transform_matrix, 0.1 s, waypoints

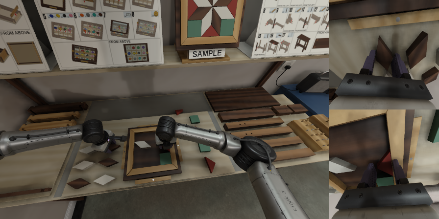R 458 21 54, 0 0 -100, 21 -98 0, 42. L 424 316 40, 0 0 -100, -100 8 0, 42. Base. Head 5 51. Camera 236 7 618, 63 6 -78, 9 -100 0
right matrix: 0.977 0.212 0.003 0.458 0.212 -0.977 0.000 0.021 0.003 0.000 -1.000 0.054; gripper: 0.042
left matrix: -0.078 -0.997 0.000 0.424 -0.997 0.078 0.000 0.316 0.000 0.000 -1.000 0.040; gripper: 0.042
base: 0.000 0.000 0.000
head: 0.088 0.889

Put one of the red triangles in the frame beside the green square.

right matrix: 0.976 0.217 -0.004 0.458 0.217 -0.976 -0.003 0.021 -0.005 0.002 -1.000 0.054; gripper: 0.046
left matrix: -0.069 -0.998 -0.002 0.424 -0.998 0.069 -0.007 0.316 0.007 0.001 -1.000 0.040; gripper: 0.028
head: 0.079 0.891
